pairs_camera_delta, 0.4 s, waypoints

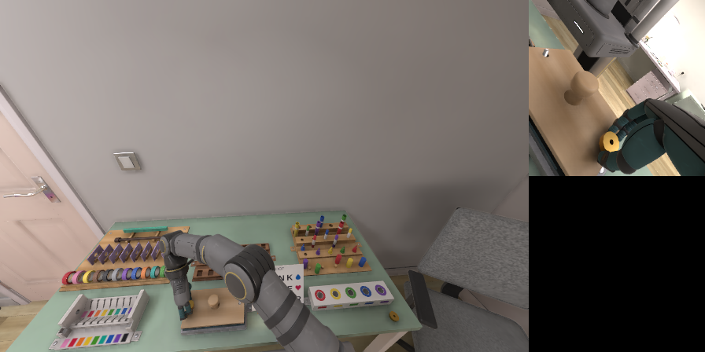R -244 421 572, 0 85 53, 28 51 -81, 24, tips 12 19 104, 18 56 106, 3 56 105. Base. Camera 723, 0 -85 -53

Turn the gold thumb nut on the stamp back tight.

position x=-1 y=-1 z=+0 rotation rx=+0.0 ry=+28.3 rz=+18.4 grip=-4 thumb thumb_x=+0 thumb_y=-1 thumb_z=+0 index index_x=+0 index_y=-2 index_z=+0 middle middle_x=+0 middle_y=-8 middle_z=+0
